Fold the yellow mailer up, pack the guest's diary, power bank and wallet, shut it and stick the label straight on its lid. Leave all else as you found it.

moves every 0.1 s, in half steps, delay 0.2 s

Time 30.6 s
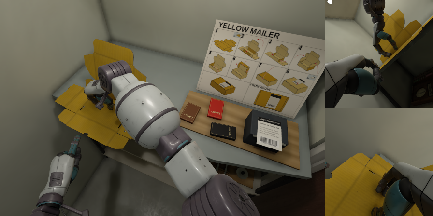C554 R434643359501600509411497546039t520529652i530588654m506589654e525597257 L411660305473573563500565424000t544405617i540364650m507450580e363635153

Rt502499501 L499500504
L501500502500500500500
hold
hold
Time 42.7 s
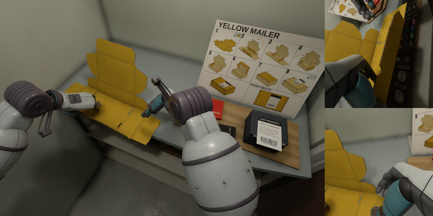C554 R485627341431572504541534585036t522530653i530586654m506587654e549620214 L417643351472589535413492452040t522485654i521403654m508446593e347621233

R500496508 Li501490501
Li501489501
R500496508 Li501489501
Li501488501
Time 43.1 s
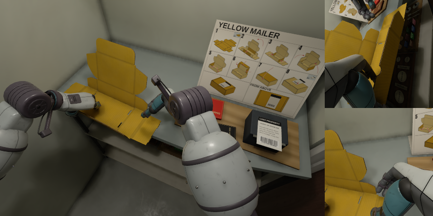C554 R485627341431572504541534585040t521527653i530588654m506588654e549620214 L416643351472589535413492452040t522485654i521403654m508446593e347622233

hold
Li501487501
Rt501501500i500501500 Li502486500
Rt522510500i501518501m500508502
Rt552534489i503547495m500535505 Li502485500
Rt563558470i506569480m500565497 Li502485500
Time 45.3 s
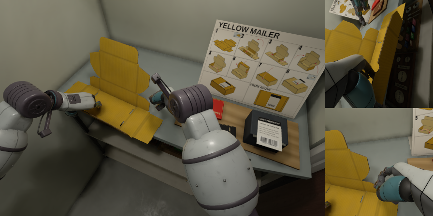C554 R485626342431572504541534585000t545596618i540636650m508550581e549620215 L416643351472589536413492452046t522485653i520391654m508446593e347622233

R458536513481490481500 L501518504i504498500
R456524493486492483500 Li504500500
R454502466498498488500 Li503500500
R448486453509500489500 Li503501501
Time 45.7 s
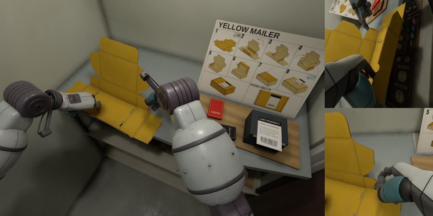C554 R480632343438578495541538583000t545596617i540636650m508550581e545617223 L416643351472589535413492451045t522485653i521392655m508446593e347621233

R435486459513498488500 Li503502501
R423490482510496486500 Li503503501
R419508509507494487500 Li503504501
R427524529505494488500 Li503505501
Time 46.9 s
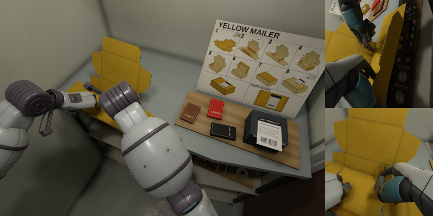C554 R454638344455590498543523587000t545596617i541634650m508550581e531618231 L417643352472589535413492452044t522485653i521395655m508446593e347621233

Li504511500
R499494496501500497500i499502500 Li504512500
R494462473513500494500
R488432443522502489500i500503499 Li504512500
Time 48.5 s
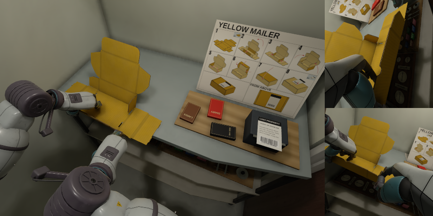C554 R455634297478596516541494591000t545596617i540636649m508550581e547625204 L417643351472589535413492452041t522485653i522401655m508446593e348621233

Li503506501
hold
Li503505500
Li503504500
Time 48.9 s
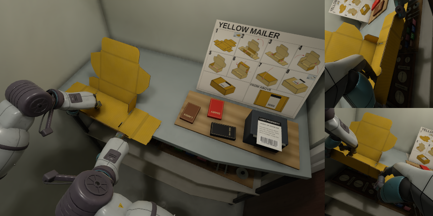C554 R456641300480596518541491591000t545596617i540636649m508550581e547625202 L417642351472589535413492452041t522485653i522402655m508446593e348621233

hold
R498504501
Li503503500
hold
Li503503500
Li503502500
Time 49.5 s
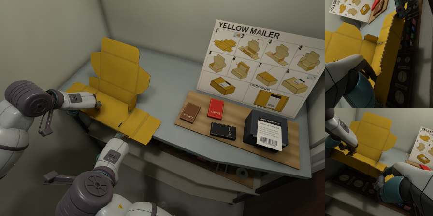C554 R455641299480596518541491591000t545596617i540636649m508550581e547626202 L417643351472589535413492452041t522485653i522400654m508446593e347621233

hold
R507494521495498504500 Li502502500
R515480548486492509500
R519468574477488513500 Li502502501
R510464585474482517500e504464580
R490470581470480518500e491466586
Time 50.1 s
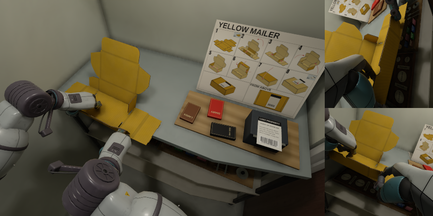C554 R457639304476596512538498593000t545596617i540635650m508550581e548624205 L417643351472589535413492452042t522485653i521399654m508446593e347621233

R468476571470478518500
R446484548469480516500i501502499
R434490523468480512500i501502499 Li503501501
R445496505475484508500 Li503500501
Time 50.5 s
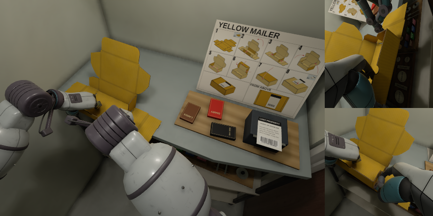C554 R454633318465593488524521595000t545596617i539635650m508550581e545618221 L417643351472589535413491452041t522485653i521400655m508446593e347621233

R471500501487492504500i501501500
hold
Ri501500501
Ri501499501 Li502500500
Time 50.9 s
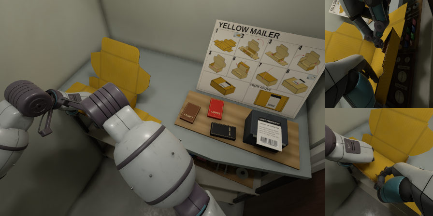C554 R445632318462588472515536592000t545596617i540638649m508550581e537616231 L417643351472589535413492452042t522485653i522400655m508446593e347621233

hold
Ri500498500
hold
R508488512499502498500
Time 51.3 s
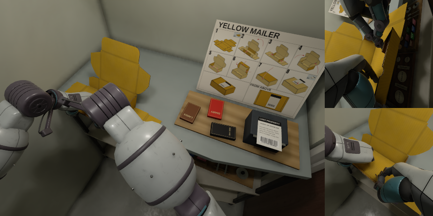C554 R445632318462588472515536592000t545596617i541637650m508550581e537616231 L417643351472589535413492452042t522485653i521400654m508446593e347621233

R519468528499506498500 Li502500501
R526458530508510498500
R522466516519514494500
R519482492526518488500 Li502499501
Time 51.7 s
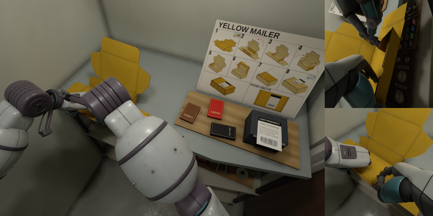C554 R447627321462589474518535592000t545596617i541636649m508550581e537615233 L417643351472589535413492452042t522485653i521399654m508446593e347621233

R515494474526520483500i499500500
R513506462526520482500e523512466
R512514457525518480500
R513516454524518478500 Li503499500
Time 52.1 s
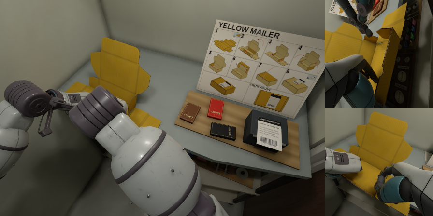C554 R451624320468594494531517593000t545596617i540636649m508550581e540615230 L417643351472589535413492452042t522485653i521399655m508446593e347621233

R510520453524518476500
R511520455524518476500
R511522455524518476500
R514524456524516476500
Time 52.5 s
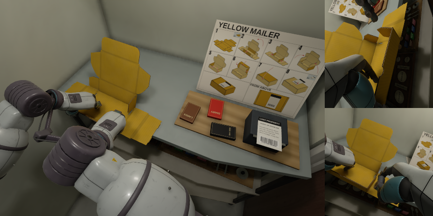C554 R455627311482597514544495590000t545596617i540636649m508550581e543618223 L417643351472589535413492452042t522485653i521399654m508446593e347621233

R515528460524512476500e509508476 Li502499501
R516534464525508473500e514504477
R517538467525506473500e516504476
R519542467525504471500e510512465
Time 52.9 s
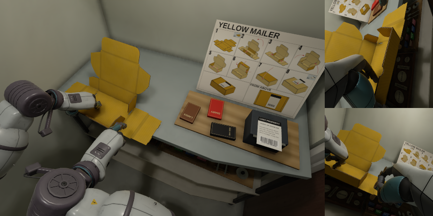C554 R458631303500595532550472582000t545596617i540636649m508550581e544621217 L417643351472589535413492452042t522485653i521399654m508446593e347621233

R520544469525504471500e503522449
R520546469525504471500e494528435
R520546471525504471500e493528429 Li503498501
R514536479518502478500e495520445
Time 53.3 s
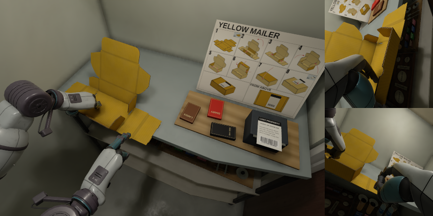C554 R463638297519585549545448573000t545596617i540636649m508550581e547623210 L417643351472589535413492452042t522485653i521399655m508446593e347621233

R507520489509500489500
Li502498500
hold
hold
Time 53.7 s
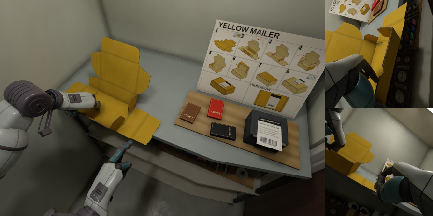C554 R466643293529576557539436566000t545596617i540636649m508550581e546627199 L417642351472589535413492452042t522485653i522399655m508446593e347621233

hold
Rt499490511i497499501
Rt495460532i491497502m500501504
Rt489426538i486494503m500502509
Rt483408525i488493503m501502509
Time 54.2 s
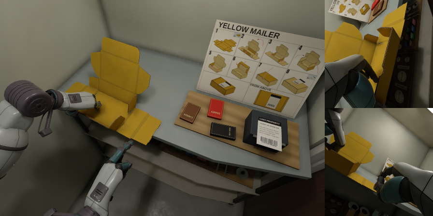C554 R466643293529577557539436566000t544585629i536636650m508550581e546627199 L417643351472589535413491452042t522485653i521399654m508446593e347621233

Rt484436509i491496502m501502507
Rt487458496i495498501m500503505
Rt492481495 Li502498501
hold
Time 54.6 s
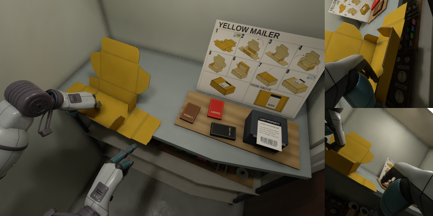C554 R466643293529577557539436566070t527501656i523630653m509553591e546627199 L417643351472589535413491452042t522485653i521399654m508446593e347621233

R499510504503498497500t498500500i499498501
R499538509512490492500t500504501i500495502
R500570515521484485500t500505501i500494502
R505594522524484484500e515494495
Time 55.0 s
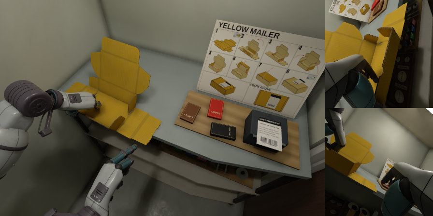C554 R466644294530575559537434565082t521489653i521629653m508555593e546627199 L417643351472589535413491452042t522485653i521399655m508446593e347621233

R510598531525488486500e502498506
R521586546520494490500e494498514
R529566558513498494500e494498521
R537530570e505490528
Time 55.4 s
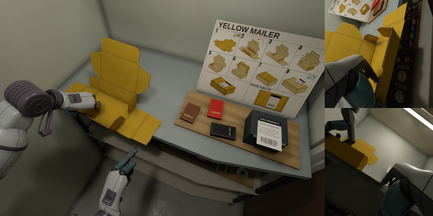C554 R467661299531561573524421556075t521493653i522623655m508555593e548626199 L417643351472589535413491452042t522485653i521399655m508446593e347621233

R538496568t500501500i500499500e517484528
R528450548497498503500t500504501i500498501m500500499e531476520
R511422522495496506500t500508502i500493502m500500497e537476511
R499416511493494511500t500503500i500499500m500499500e536476508
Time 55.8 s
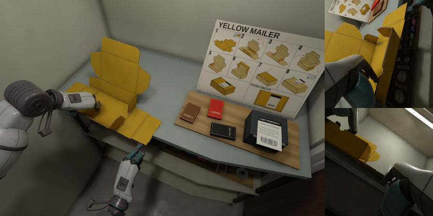C554 R475665312532557576522418553074t521493653i522622655m508555593e548625204 L417643351472589535413492452042t522485653i521399655m508446593e347621233

R493428513490494514500t500501500e528480510 Li502497500
R489436518489494512500t500507501i500495501m500500499
R481444521490494509500t500513501i500488501m500500496
R477448522490494509500t501521501i501479502
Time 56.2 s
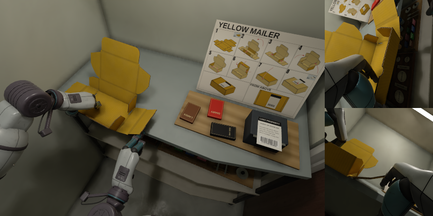C554 R474649314524563573526423558068t522498654i522619656m508554593e555620206 L417643351472589535413491452042t522485653i521399654m508446593e347621233

R474452523490494509500t501515500i501487501m500500496e496492526
R471454528490494507500t500513499i501489499m500500496e492490534
R468460531492494507500t500506499i501496499m500500496e488492535
R468466533491492505500t500511498i501489497m500500496e489490533
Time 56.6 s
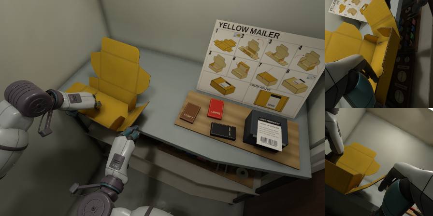C554 R469639318517569570528429564038t522518655i523598658m508554588e556618210 L417643351472589535413491452042t522485653i521399654m508446593e347621233

R475472533492490502500t499502499i498498497m500500507
R481480533496486499500t499497499i498503497m500501508
R489488533499484496500t499499500i498502498m500501508 Li503498502
R493494531501482496500t500498500i499503499m500500503
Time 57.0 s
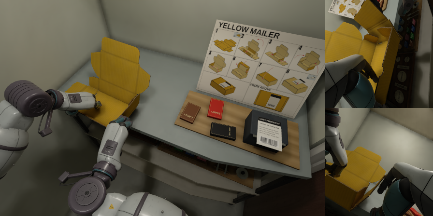C554 R463632323512573567526433569025t522526654i522589655m508554588e553616216 L417643351472589535413491452042t522485653i521399654m508446593e347621233

R494492533502482493500t500497500i499503500
R492492542501484489500t500493500i499508501e516474531 L496520501
R486492550500486485500t500498500i499504501e506472540 Li502497500
R479490553495484483500t500497500i500505501e498470549
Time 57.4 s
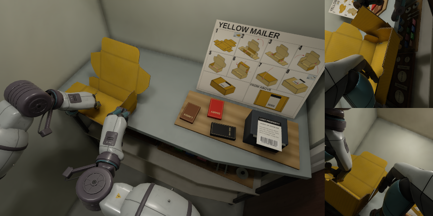C554 R461629329507572569515431571032t521522654i521594654m508554593e556612220 L417642351472589535413492452042t522485653i521399656m508446593e347621233

R474492544489482478500t500499500e496468549
R476496531484478476500t500499500i500502500e509460548
R479500519480474477500t500501500i500500501 Li502497500
R486502515478470477500i500499500
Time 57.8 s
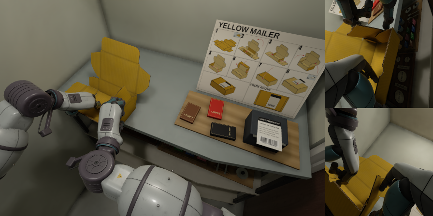C554 R457628338510574566498434575038t522518654i521599655m508554593e556607229 L417642351472589535413492452042t522485653i521399655m508446593e347621233

R494506521481470481500 L503520510
R517506549488478489500i501498500 L521520540495496506500
R540506580492488496500i501498500e526454523 L539520572495494506500
R557506602496492499500e522454524 L552520593495492506500t499499500
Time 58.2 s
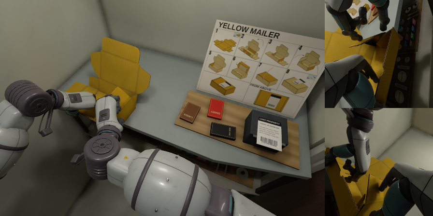C554 R455628341510580559474445579036t522519654i521598655m508554593e560597237 L417643352472589535413491452042t522486653i522401654m508446593e347621234

R560506607498492501500e518456524 L556520598495492506500
R559508603499492503500i500498500e513464521 L557520595495494506500t499498500i502493501
R559506601499494503500e508466525 L556520592495494506500i501491501
R557504602498494501500e502466527 L556520593497494505500i501490501
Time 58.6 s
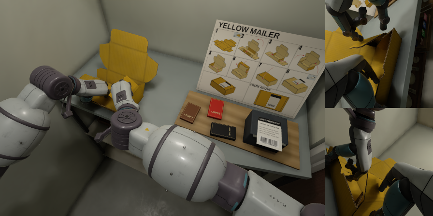C554 R465628360507581558469446578036t521519654i521597655m508554593e564589241 L427643369470589533415491448042t522487653i522403654m508446593e360619246

R557504604500492500500e497466530 L556520593497492505500t499496500i501489501
R555504604500492500500e491466532 L557520595497492505500i502488500
R555508602500494500500e486466536 L557520595495494504500t500497499i502487500e567432580
R554506600498494501500e481466539 L556520593497494503500i502486500e567424580
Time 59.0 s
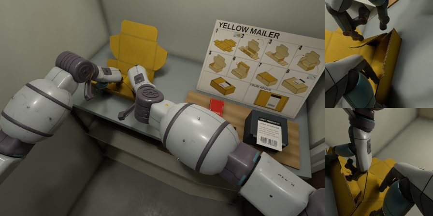C554 R477627379504581559466446577035t521519654i521596655m508554593e565582247 L437642387468589532418491444041t521486653i522403654m508446593e375612260

R550506593498494501500e478468538 L548520588497494503500i502485501
R534504561 L532520555i501485501
R514506525i501499500 L513520523
Li501487500
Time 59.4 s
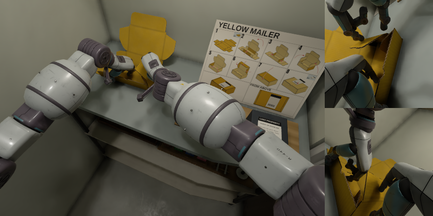C554 R487627399502581558463446576035t521519654i521596655m508554593e560574255 L448642405467590530420490441041t522484653i522399655m508446593e391596276

Ri501499499 Lt499500501i502490500
Ri501498499 Lt500501501
Li503492500
Ri501499500 Li503493500
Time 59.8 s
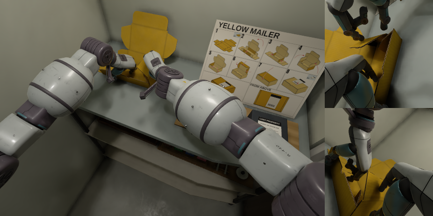C554 R488627399502581559463446576035t521519654i521596654m508554593e560575255 L448642405467589531420491441043t521484653i521396655m508446593e391597276

R499502504 L501518502t501499500i502496500
L501516502t500495500i501503500m500500498e506502506
R500500506i501499501 L501514504t500491499i501508500m500501496e503510510
Re515508508 Lt500490499i501509500e497520511
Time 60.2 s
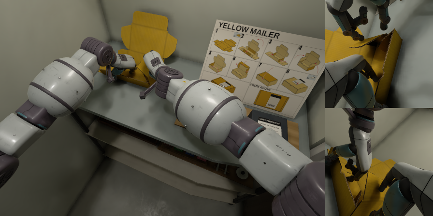C554 R488627399502581559463446576034t521519654i522595654m508554593e561574255 L449642405467589531420491441043t522484653i521397655m508446593e391597276

Ri500500501e520510511 L499512503497498505500t500492499m500500496e495528512
R499500504e523514512 Lt500495500i502505500m500500496e494534514
Re525518513 Lt499497500i501504500m500500496e495538518
Re528520514 Lt499499500i501502500m500500497e494542521
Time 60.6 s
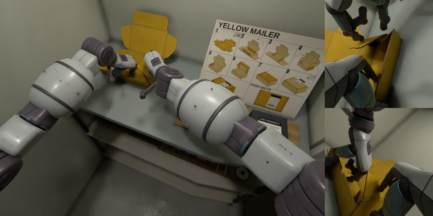C554 R488627399502581558463446576035t521519654i522596655m508554593e563576257 L449643405467589531420491440038t522481653i520398654m508446588e390601277

Re528520516 Li501502500m500499499e494544523
Re526522517 Lt499500500i501501500m500499501e494548523
Re526524517 Lm500500503e497546524
Re524524516 Li501500501m500500504e499546523
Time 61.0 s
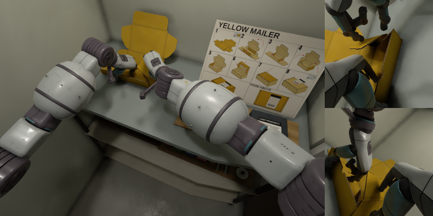C554 R487628399502581558463446576035t521519654i521597655m508554593e568581259 L449643405467589531420491440039t522482653i520398654m508446585e387611280

R500498506e521524514 Lt499500500e501542525
Re519524513 L498512501m500500503e501540523
Ri500500499e517524514 Le501538523
R499502504e516524512 Le503536522
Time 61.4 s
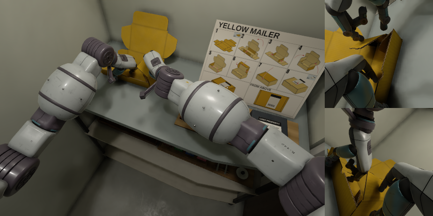C554 R488627399502581558463446576035t521519654i522596655m508554593e573587262 L449643405467589531420491440040t522482653i520398655m508446589e386621284

Re514522512 L499514503m500500501e505534522
Ri500501500e514522510 Le505532522
Re512522511 L498516501m500500501e505532522
Re512522511 Le505532522
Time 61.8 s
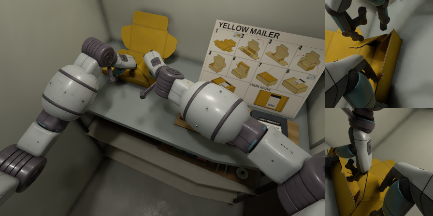C554 R488627399502581558463446576035t521519654i521596654m508554593e576592264 L449643405467589531420491440040t522482653i520398655m508446591e386629287

R499506504e509520510 L498516501493500504500e506528519
Re507518508 L498518501e505522517
R499506504e506514505 Le504516513
Ri501501501e504510505 Le503512510
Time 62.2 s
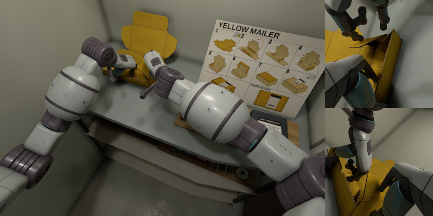C554 R488627399502581558463446576035t521519654i521596654m508554593e578596266 L449643405467589531420491440040t522482653i520398655m508446591e386636291

hold
R499508504e501506502 L498520501e504504505
hold
hold
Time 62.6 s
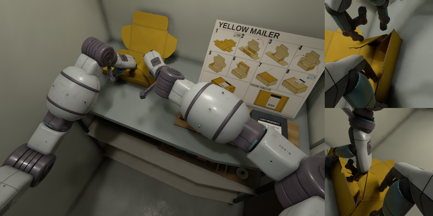C554 R488627399502581559463446576035t521519654i522596655m508554593e579599267 L449642405467589531420491440040t522482653i520398655m508446591e386639293

Ri500501500
Ri500501500
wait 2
R512506532i500501500 L513518534e502464527
R525506561 L525518568e516438545
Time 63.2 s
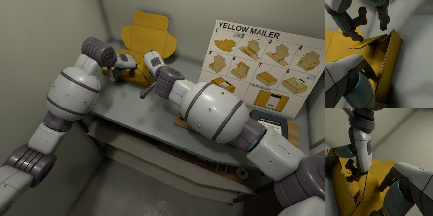C554 R487627399502581559463446576035t521519654i522597655m508554593e579599267 L449643405467589531420491440040t522482653i520398655m508446591e386640293

R532508582 L533518592e539424553
R531512580 L537516591
R533510578i500499500 L539516591
R533506578 L537516591
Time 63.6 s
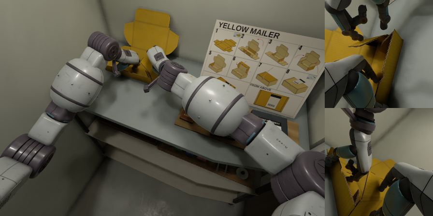C554 R491627408502581559463446576036t521519654i521598655m508554593e576597270 L453642415466589530420490440041t522485653i521401655m508446591e389631299

R531508578i500498500e468472533 L539514591
R530508575 L535514585499500503500
R521508554i501498500 L527514561
R512508532i501497500 L515514535
